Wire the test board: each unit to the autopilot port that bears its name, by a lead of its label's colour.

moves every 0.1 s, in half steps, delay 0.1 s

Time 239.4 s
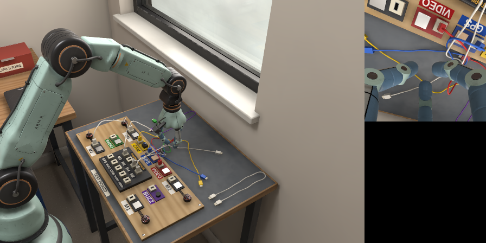C538 R491702484500600500461500592021t500481647i515509646m484509647e427595445

R540506476500558500500
R538508477500558500500
R538510477500558500500
R538512477500556500500
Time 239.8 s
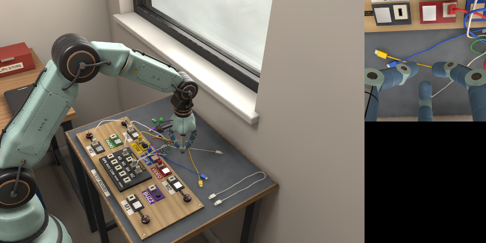C538 R500704479500600500504500600021t500481647i515509646m484509647e432598444

R538514477499558498500
R536518478499558498500
R536520478499558496500
R533524481500556494500
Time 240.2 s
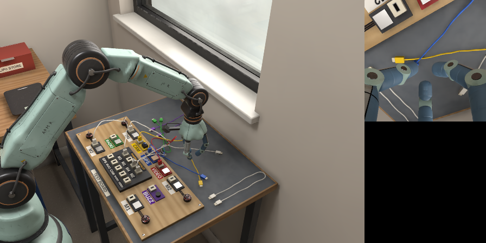C538 R509707474500600500547500588021t500481647i515509646m484509647e438602443

R530530482500558494500
R526534484498558494500
R523538487497556493500
R517544489498546494500
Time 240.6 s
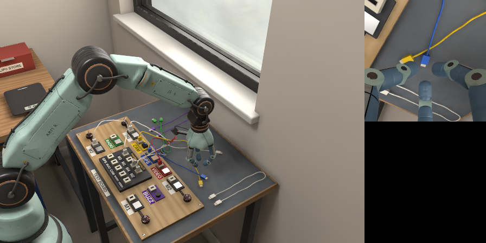C538 R515714470504600498580498560021t500481647i515509646m484509647e443606443

R512546493499532496500
R509540496499518496500
R504530499
R499516498500500500500
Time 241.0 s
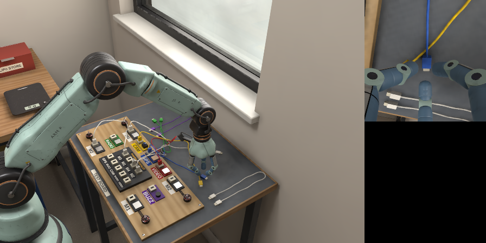C538 R518723468507600496591496541021t500481647i515509646m484509647e447611445

hold
R500500500
hold
hold
R497508503500502500500
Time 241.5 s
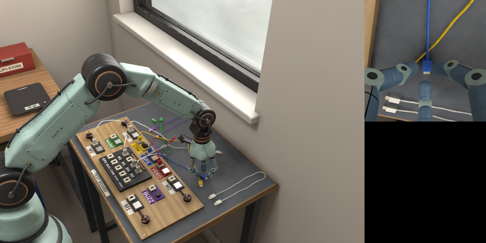C538 R518725468506600496591496542021t500481647i515509646m484509647e448612445

R494516507
R494516507
R497514503
R501510497
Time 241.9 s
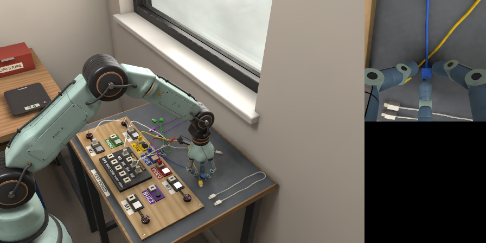C538 R517728469506600496591496541021t500481647i515509646m484509647e448613446

R505504496
R505504496
R503506497
R500506500m499500500
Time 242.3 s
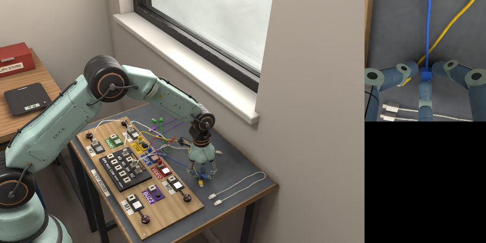C538 R518729469506600496591496541021t500481647i516509646m485509646e449614446

R497506503
hold
hold
hold
R501504497t500506500i497498501m499501501
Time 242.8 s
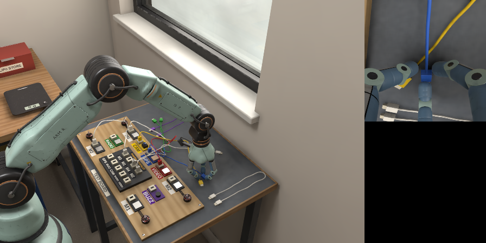C538 R518729469507600496591496541022t500481647i516509646m483509646e449614446

R504504494
Rt500506499i496497500
Rt500503499i497498499m503498499
R502494499t500507496i491495495m509495496
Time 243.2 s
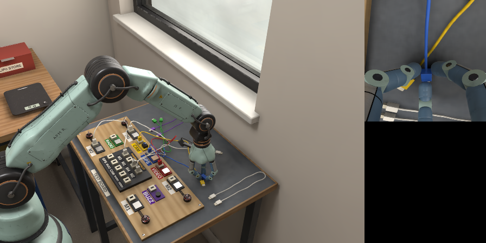C538 R518729468506600496591496541018t500486647i515509647m482510647e449615446

R502484499t500511494i486492492m514492493
R502474499t500512494i485491491m514492493
R500470500
R500474500
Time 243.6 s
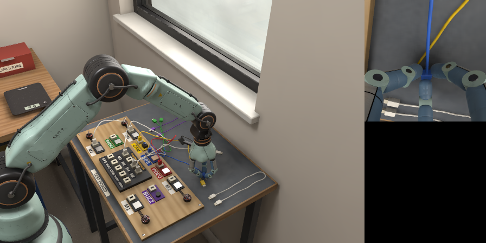C538 R518726468506600496591496541012t500488646i512509646m488508645e448613445

R500484500
R500494500
R500498500
hold
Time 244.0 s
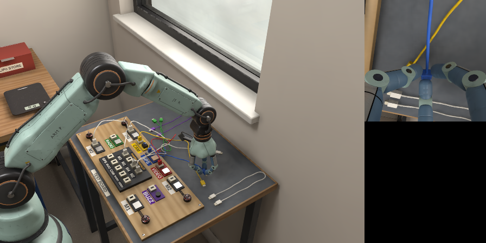C538 R518722468506600496591496541012t500488646i512509646m488507645e447611445

hold
R496486506
R492474512500494500500
R486464520501476502500
R482460526502458506500
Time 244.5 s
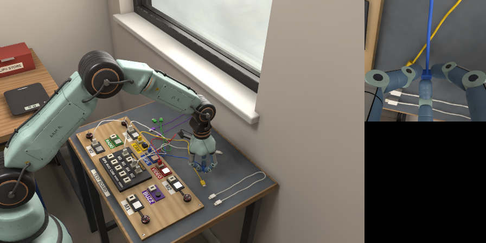C538 R517719469507600496590496542012t500488646i512509646m488507645e445610445

R477460530503448507500
R475462531502446506500
R471464532502446506500
R468468534501446508500
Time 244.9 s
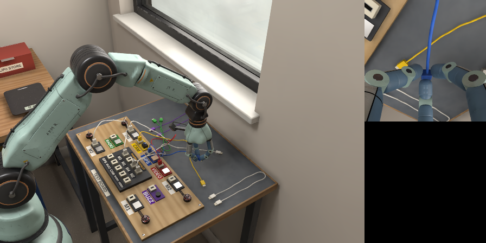C538 R512709477503600499566498575012t500488646i512509646m488508645e440605445

R466472534500444506500
R464474535501444502500
R460478534500444500500
R456480531500444500500
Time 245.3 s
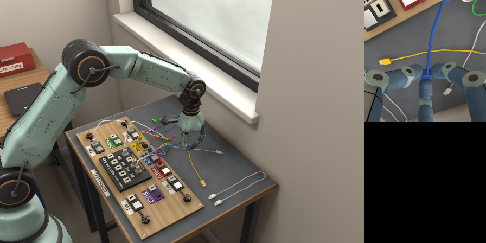C538 R505704483500600500534500594012t500488646i512509646m488508645e436602446

R456482530501446502500
R453484528501446502500
R452488525500446500500
R448490522500446500500
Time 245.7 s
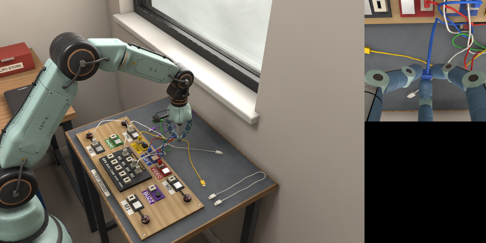C538 R495700490500600500492500600012t500488646i512509646m488508645e430598447

R445492519501444502500
R446494516501444502500
R445496514500444500500
R443500508498446501500
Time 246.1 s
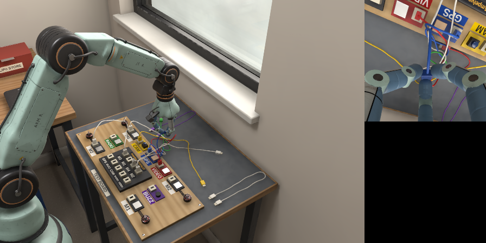C538 R483698494500600500451499587012t500488646i512509646m488508645e423594447

R445502506496446501500
R444504504494446502500
R442506500490446502500
R444508498487444500500
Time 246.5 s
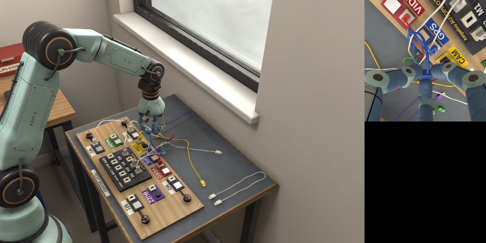C538 R470698495500600498420501559012t500488646i512509646m488508645e417591446

R445510497487446499500
R445512495487446499500
R448512492489452498500
R453512490490464497500
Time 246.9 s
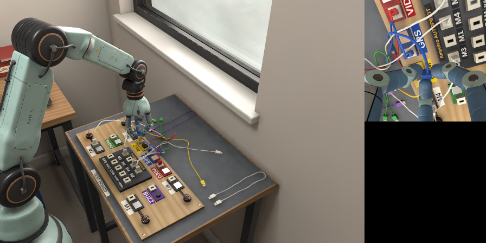C538 R458701494504599488402506520012t500488646i512509646m488508645e411589446

R462510491495480498500
R472508493
R484504497
R496502500
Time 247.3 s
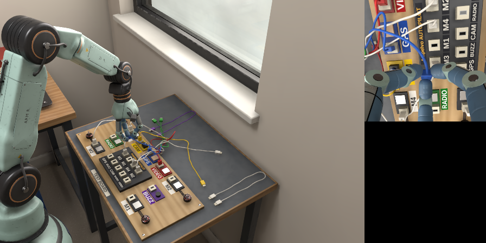C538 R449703492508599485400509502012t500488646i512509646m488508645e407587445

Ri487490492
hold
R497500499
R489502500497498499500
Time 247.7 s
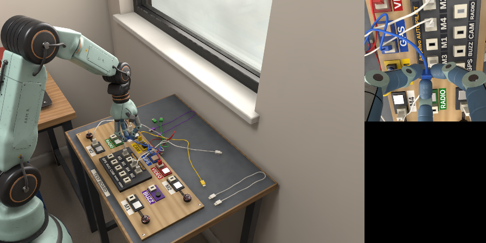C538 R449703492508599485400508503012t500488646i512509646m488507645e407587445

R479504501497496499500
R460510507495494498500
R443514508494492496500
R441514507494490496500
